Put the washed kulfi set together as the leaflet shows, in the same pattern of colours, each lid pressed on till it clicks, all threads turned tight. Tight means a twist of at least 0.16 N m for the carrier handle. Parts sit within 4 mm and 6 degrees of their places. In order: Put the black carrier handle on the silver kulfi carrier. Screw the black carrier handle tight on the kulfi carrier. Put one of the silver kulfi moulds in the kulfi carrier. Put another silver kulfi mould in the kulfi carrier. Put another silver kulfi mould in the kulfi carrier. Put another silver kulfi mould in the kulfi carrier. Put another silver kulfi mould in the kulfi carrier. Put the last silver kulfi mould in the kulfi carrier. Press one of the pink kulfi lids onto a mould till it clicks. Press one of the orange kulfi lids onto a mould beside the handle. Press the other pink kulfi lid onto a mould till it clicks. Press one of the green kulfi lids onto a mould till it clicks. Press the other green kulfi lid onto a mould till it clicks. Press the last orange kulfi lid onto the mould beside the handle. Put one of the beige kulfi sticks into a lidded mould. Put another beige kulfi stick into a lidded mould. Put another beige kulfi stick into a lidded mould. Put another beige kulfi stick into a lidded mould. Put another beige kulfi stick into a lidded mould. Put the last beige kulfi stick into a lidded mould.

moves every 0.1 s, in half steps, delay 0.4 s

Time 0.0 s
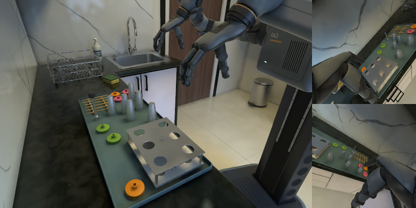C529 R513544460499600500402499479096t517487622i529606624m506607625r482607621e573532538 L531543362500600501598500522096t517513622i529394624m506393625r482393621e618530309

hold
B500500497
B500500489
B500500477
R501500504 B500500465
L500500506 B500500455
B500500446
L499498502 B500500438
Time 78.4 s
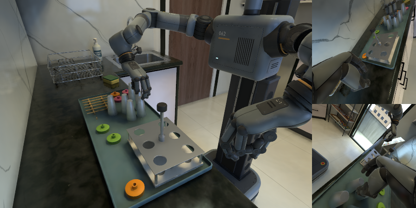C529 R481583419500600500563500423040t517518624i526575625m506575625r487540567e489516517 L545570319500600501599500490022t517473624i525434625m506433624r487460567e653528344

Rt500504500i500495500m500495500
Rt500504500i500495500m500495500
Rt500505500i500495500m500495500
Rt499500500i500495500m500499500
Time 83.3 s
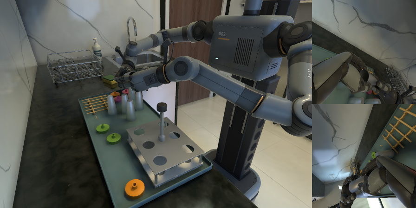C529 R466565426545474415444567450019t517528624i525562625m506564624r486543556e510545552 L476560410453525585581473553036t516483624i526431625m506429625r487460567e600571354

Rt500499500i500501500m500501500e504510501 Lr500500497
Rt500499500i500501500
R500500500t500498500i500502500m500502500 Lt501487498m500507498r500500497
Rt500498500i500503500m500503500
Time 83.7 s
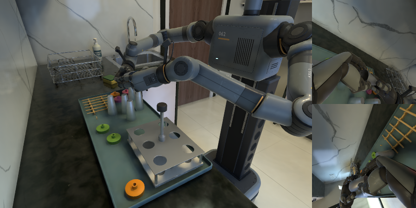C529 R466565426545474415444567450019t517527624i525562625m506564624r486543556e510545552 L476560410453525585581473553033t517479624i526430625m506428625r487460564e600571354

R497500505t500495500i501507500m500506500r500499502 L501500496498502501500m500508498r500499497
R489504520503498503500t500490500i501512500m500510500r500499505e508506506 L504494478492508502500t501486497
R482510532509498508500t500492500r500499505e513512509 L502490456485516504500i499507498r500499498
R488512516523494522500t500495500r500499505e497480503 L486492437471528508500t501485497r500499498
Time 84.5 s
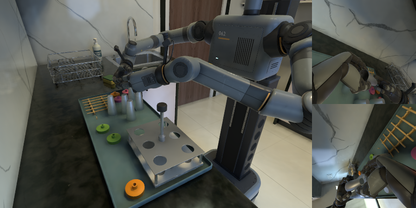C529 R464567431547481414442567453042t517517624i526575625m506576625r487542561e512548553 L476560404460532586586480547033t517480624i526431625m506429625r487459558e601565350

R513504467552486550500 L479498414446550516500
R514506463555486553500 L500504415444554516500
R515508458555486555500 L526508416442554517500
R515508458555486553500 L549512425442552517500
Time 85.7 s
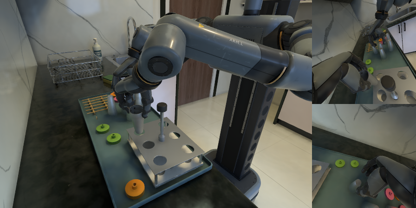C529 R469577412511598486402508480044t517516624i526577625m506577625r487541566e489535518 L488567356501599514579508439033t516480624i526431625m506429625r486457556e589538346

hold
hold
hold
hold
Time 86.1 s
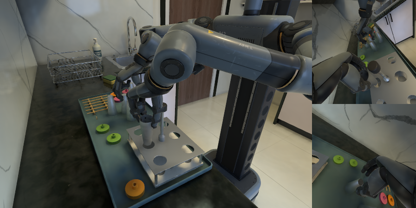C529 R470580410499600500403499477044t517516624i526577625m506577625r487541566e487537507 L493572354499600501571501430033t516480624i526431625m506429625r486457556e595540343

R500502500 Lt503483496
hold
hold
hold
R501520502t500506500i500495500m500494500 L501518502499500496500
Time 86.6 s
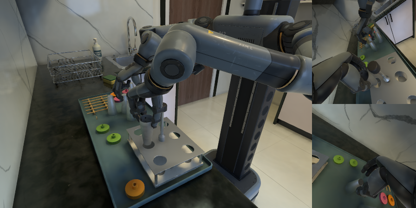C529 R470581410499600500403499477044t517516624i526577625m506577625r487541566e487537507 L493572354499600501571502429033t516480624i526431625m506429625r486457556e595540343

R501538502502502501500 L501538502498500492500
R500538500t500506500i500495500 L501548502
R499526498t500505500i500495500m500494500 L500544500
R500514500t500505500i500495500m500494500 L500536500
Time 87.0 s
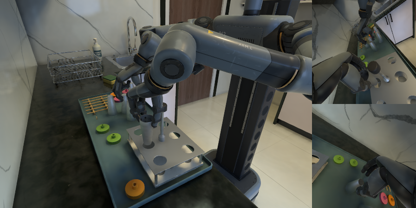C529 R470581410499600500403499477044t517516624i526577625m506577625r487541566e487537507 L493572354499600501571502429032t517479624i526431625m506430625r486457556e595540343

Rt500505500i500495500m500494500 L502528501
Rt500505500i500495500m500494500 L501520502t500483496
Rt500505500i500495500m500494500 L498512501
R500500500t500500499i499495500m500499500 L500506500
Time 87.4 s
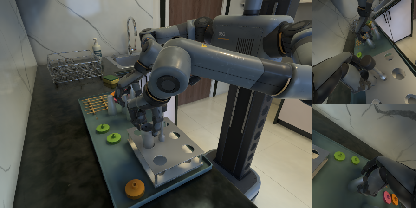C529 R469588410499600501403499478032t517522624i526571625m506570625r487541566e487540507 L493581355502600500571499429032t517479624i526431625m506430625r486457556e594543344

Rt500500499i499495500m500500499
Rt500504499i500499500m500498499
Rt501511498i500498499m500494498
R500498500t501516497i500496498m500492498r500500497 L500500500t501487498i500506499m500506498
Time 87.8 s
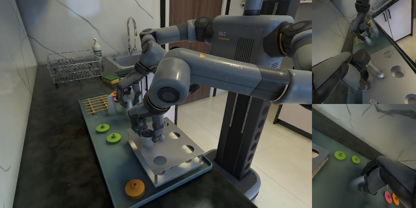C529 R470589410499600501403499478022t517526624i525565625m506564626r487541566e487540507 L493586355502600500571499429032t516479624i526431625m506429625r486457556e595545344

R500488500498500499500i500494498 Lt500496500i500502500m500502500
R498476501494502495500m500492497r500500497 Lt500501500i500499500m500499500
R495474506487506485500r500500497e500482523 Lt500501500i500499500m500499500
R492476509478510473500r500500497e504488536 L500500500t500501500i500498500m500498500
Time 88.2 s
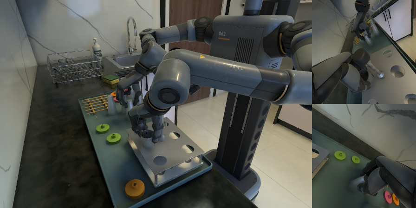C529 R470589410499600501403499478021t517526624i525563625m506564625r487541566e487540507 L493586355502600500571499429032t516479623i526431625m506429625r486457556e595545344

R489478513474512466500t501514496e508494550 Lt500502500i500497500m500498500
R486480517471512463500t501515496i499493498m500491496r500500497 L501494502t500505500i501493500m500494500r500501502
R484480515469512463500t501516496 L500474500502498499500t501508500i501489500m500491500r500501505
R484482517468514461500m500490496r500501497 L496452499505494496500t501506500r500501505
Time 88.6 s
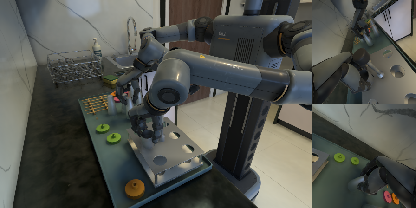C529 R469585410504600496402503480019t517527624i525563625m506564625r487541563e487538509 L493586355502600500571499429036t516482624i526430625m506428625r486457556e595545344

R485484519470514461500t501517495i499492498 L477446507522476490500t501503500r500501505
R482486518471514463500 L458450514539456485500r500501505
R482488518469514463500r500501499 L447460517546446480500r500501505e463486517
R482488518468514461500 L444466522548446480500e465486516
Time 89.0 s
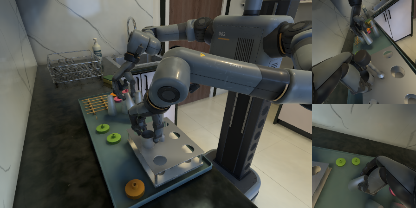C529 R467580413528592473404525485019t517528624i525563625m506563625r487541559e490538520 L493584355502600501571499430046t516486624i526423625m506422625r487458558e595545344

R484486517468512461500 L449470531548446480500
R484486517469514463500 L455472538546444480500
R486486517471514463500 L463474544546444480500
R486488517471512463500 L471476552549444482500
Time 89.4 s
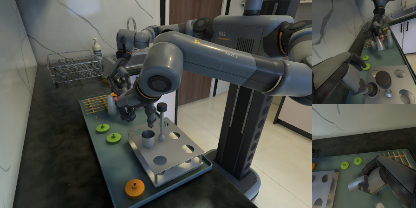C529 R465577415548572449413548486019t517528624i525563625m506563625r487542557e493538530 L485573358510596527588504453054t517489624i527418625m506418625r487460565e588541347

R486488517471512463500e514512521 L481478557549444482500
R488488516470514461500 L489482562548444480500
R489488513468514461500 L495484564548446480500
R491488511469512463500 L502486566548446480500
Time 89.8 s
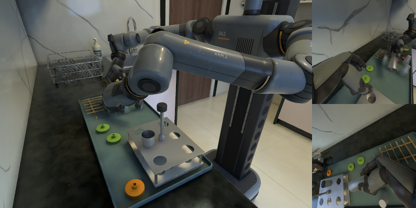C529 R462573418558542430428567481019t517528624i525563625m506563625r486542557e497539537 L475567367505578562600499493054t517489624i527418625m506418625r487460566e585541349

R492488507474512466500 L505490567548446480500
R496488501477510469500 L505494567546448480500
R501492498481508476500 L502498556537460485500
R503496495487506483500 L495502541526472490500e498518507
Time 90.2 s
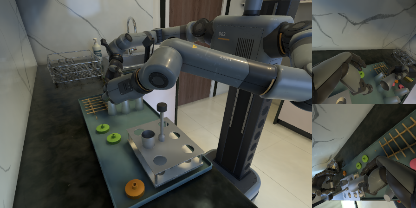C529 R459569421557507418447579470019t517528624i525563625m506563625r486542557e501543541 L471561381484552584593479530054t517489624i527418625m506418625r487460566e592545345

R501498496493502492500 L496504522513486494500
L498500507
hold
hold
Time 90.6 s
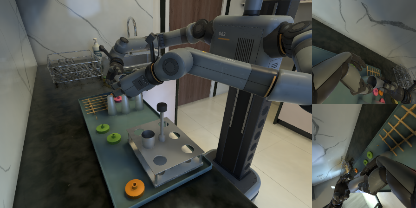C529 R458566422549479415462583458019t517528624i525563625m506563625r486542557e503550542 L471559395459529586574455550054t517489624i527418625m506418625r487460566e597548344

hold
hold
hold
hold
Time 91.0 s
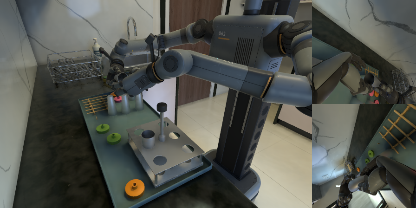C529 R458565421547475416465583456019t517528624i525563625m506563625r486542557e504552542 L470559398454525585569450552054t517489624i527418625m506418625r487460566e597549345

hold
R501498502 L493502519500498500500t500495500i500505500m500505500
L487504535
L485506535m500506500
L488506524t500496500i499505500m500506500
L493502512t500496500i499505500m500506500
L499500502t500496500i499506500m500506500
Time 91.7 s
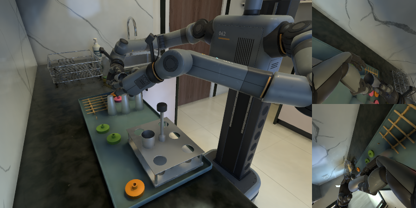C529 R458565421547475416465583456019t517528624i525563625m506563625r486542557e504551542 L470559399454525585569450552053t517488624i527418625m506419625r487460566e596550345

R502500499 Lt500496500i499506500m500506500
Lt500500499i499506500m500501500
Li499506500
Lt500496499i500502499m500503498
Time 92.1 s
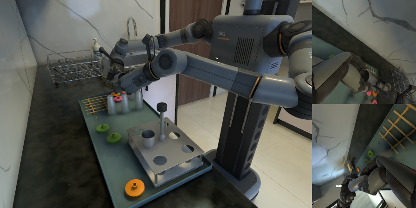C529 R458565421547475416465583456019t517528624i525563625m506563625r486542557e504551542 L467560405453525585569450553040t517483624i526425625m506426625r487460566e592552348

Lt501489499i500503499m500506498r500500498
Rt503517495m500489495 Lt501485498i500504498m500507498r500500497
Rt502513497i500494498m500492497 Li500505499
Rt500504499i500498499m500497499 Lt501488498r500500497
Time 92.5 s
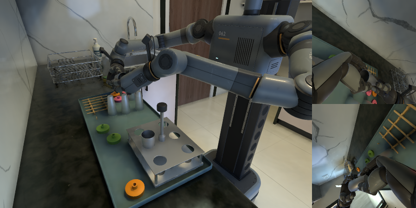C529 R458565421547475416465583456019t517528624i525563625m506563625r486542557e504551542 L467560405453525585569450553036t517483623i526431625m506429625r487460566e592552348

R499500502t499500500i500501500m500501500 Lm500507498r500500497
Rt499499500i500501500m500502500 Li500506499
Rt500498500i500502500m500502500 Lr500500497
Rt500498500i500502500m500502500
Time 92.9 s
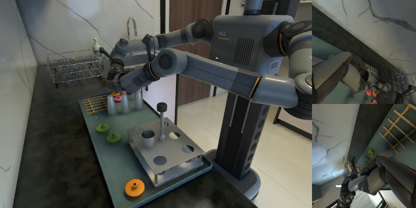C529 R458565421547475416465583456019t517527624i525563625m506563625r486542557e504552542 L467560405453525585569450553034t517480623i526431625m506430625r487460564e592552348

R499500502t500495500i501506500m500506500r500499501 L503498497499498498500
R490504517502500501500t500491499i501511500m500511499r500499505 L521494486497496490500r500499498
R480510533509500508500i501510500r500498506 L541490478496494478500
R479508529528496523500t500495500r500498506 L568490484492486457500t501488498r500499498e521438473
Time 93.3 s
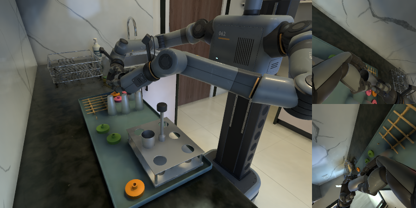C529 R458565421547475416465583456024t517525624i525565625m506566625r486542557e504552542 L467560405453525585569450553034t517481623i526431625m506430625r487460560e592552348

R483504513547492539500r500499505 L589492497488480437500t501486498i499507499m500508498r500499498e505424480
R484502501557490546500r500500504 L598496501485478427500t501484497i499508498m500509497r500499499e491424490
R485506492559490547500 L601500496487478425500r500499499e483426499
R486508487558490550500 L597504484483474428500
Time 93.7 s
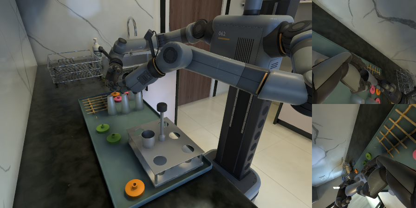C529 R455567426549482414461584461042t517517623i526575625m506576624r487541562e504550543 L473559401453533582560443557034t517481623i526431625m506430625r487459558e595549345

R487510485558490550500 L592506471479470433500t501483497
R491512482558492548500 L580508452471460442500
R492512479558492548500 L565510436461452453500e490426509
R496514478560490549500 L546514422457448458500e485402519
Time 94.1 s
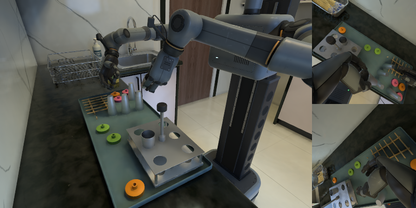C529 R451570426552535422436576491044t516516624i526577625m506577624r487540566e499536540 L495559400465562570514430570033t517481623i525431625m506430625r486458556e595533342

R498516480560490549500 L526514411457448458500e472398533
R498518480558490548500 L511518409457448458500e452410549
R499522482555492545500 L501524416458450462500e439428561
R502522487543494535500 L497530440469462472500e442444560
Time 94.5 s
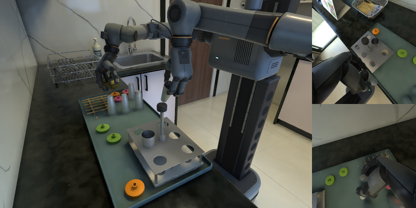C529 R448574424535580451413547513044t516516624i526577625m506577624r487540566e493533529 L511563388476587543465451580033t517480624i525431625m506430625r486457556e592520343

R504522493528494523500 L498532465480476483500e454452557
R505514496513496511500 L499520484490490493500e473470537
L501504496493498498500
hold
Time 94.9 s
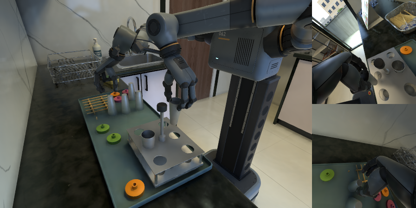C529 R446578422506599491402508519044t516516624i526577625m506577624r487540566e487533513 L514568368494599508428490569033t517480624i525431625m506430625r486457556e584502353

R502502499500500500500 L502500499500500500500
R502504499t500504500i500497500m500497500 L499504498
R502522499t500506500i499495500m500495500 L495520497e493502506
R502538499i499495500 L494538495502500499500e485500515
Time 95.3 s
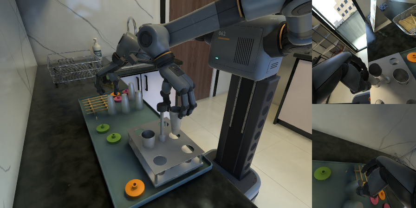C529 R446580422499600500402499518044t516516624i526577625m506577624r487540566e487534508 L514572365499600501423499564033t517480624i525431625m506430625r486457556e577495361

R501540502t500506500i499494500m500495500 L495546497e484498517
R500528500t500505500i499494500m500495500 L498546499e484498517
R500514500t500505500i499494500m500495500 L500538500501500502500e488502510
R502504499t500505500i499494500m500495500 L502530499e492508502
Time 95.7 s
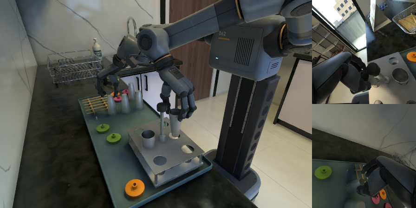C529 R447584422499600500402499518037t517520624i526573625m506574624r487540566e487535508 L513575364499600501423499564033t517480624i525431625m506430625r486457556e577495361

Rt500505499i499494499m500495500 L502522499
Rt500501499i499494499m500495500 L500514500
Rt501504499i500498500m500499500 L500506500
Rt501511498i500496499m500498499r500500498
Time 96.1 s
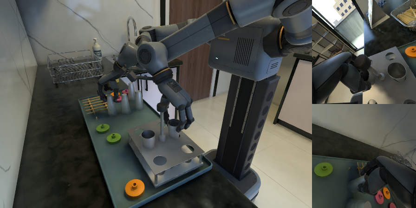C529 R446589422499600500402499518025t517526624i525566625m506568624r487540566e487537507 L513584364499600502423498564033t517480624i525431625m506430625r486457556e573496364

Rt502518496i500494498m500496498r500500497
Rt502518495i499492497m500494497
Rt502517495i499491497m500492497r500500497 L500506500
Rr500500497
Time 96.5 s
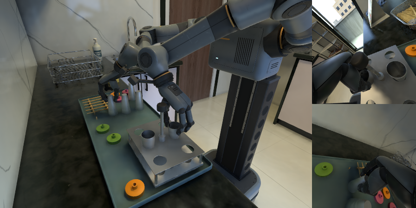C529 R447589422499600500402499518022t516526624i525563625m506565625r487540566e487537507 L513586364498600502423498564033t516480624i525432625m506430624r486457556e573497364

R498502501
R498502499r500500497
hold
hold
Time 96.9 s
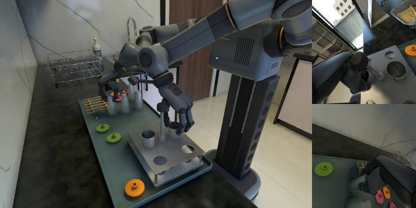C529 R447589422499600500402499518019t517529623i525563625m506566624r487540563e487537507 L513586364498600502423498564033t516480623i525432625m506430624r486457556e573497364

Rt501516496r500501498
hold
L500490500
Rr500501498 L500464500
L500442500e513466509
L501436502e510454522
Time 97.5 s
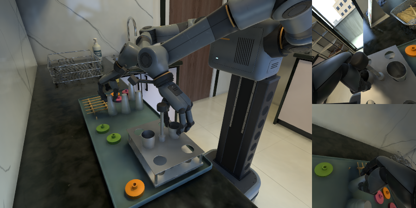C529 R447589422499600500402499518019t517529624i525563625m506566624r487541559e487537507 L513586364498600502423498564033t516480623i525432625m506430624r486457556e573497364

L501452502e507464519
L500478500t503483497m500508498
L499496498
hold
